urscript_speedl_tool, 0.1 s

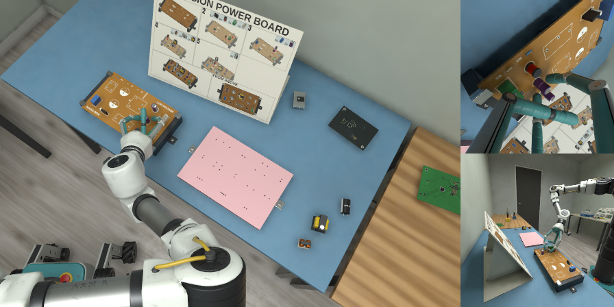R -217 932 435, -2 67 75, 2 -75 67, 52, tips 0 54 154, 19 11 200, -19 11 199. Base. Camera 983, 3 94 34, 100 -3 0

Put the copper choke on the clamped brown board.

speedl(in_tool([0.008, 0.123, -0.106, 0.00, 0.00, 0.00]), a=5)
rq_move(179)
set_thumb([0.000, 0.000, 0.000])
set_index([0.000, 0.000, 0.000])
set_middle([0.000, 0.000, 0.000])
set_base([0.000, 0.000, 0.00])
